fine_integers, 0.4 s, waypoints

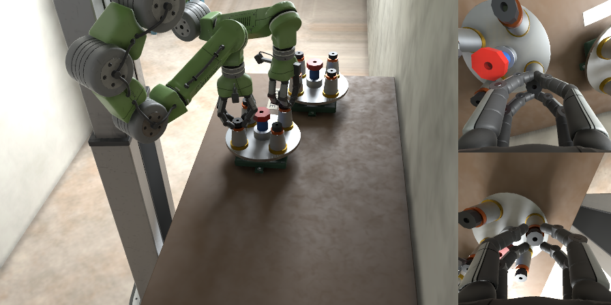R 220 -32 150, 0 0 -100, -99 -13 0, 18, tips 18 -17 147, 18 17 147, -18 17 146, -18 -17 147. L 349 57 149, 0 0 -100, 50 86 0, 0, tips 19 4 145, 18 -6 145, -18 -5 145, -18 4 145. Base. Camera 361 -1171 960, -12 77 -63, 99 8 -8
21987,-3167,15046,23637,-20670,-1,1799,1841,-1693,14664,1842,1706,14665,-1842,1699,14646,-1842,-1735,14672,34862,5652,14855,-8171,-30289,-59,0,1910,354,14535,1842,-647,14538,-1842,-478,14484,-1842,446,14495,0,0,0

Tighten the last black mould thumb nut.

21988,-3123,15112,30336,-8089,-50,1809,1839,-1690,14668,1842,1712,14630,-1842,1766,14658,-1842,-1644,14670,34867,5666,14986,-21064,-23273,-65,0,1821,-327,14201,1842,502,13986,-1842,365,14042,-1842,-480,14041,-7,-13,-2
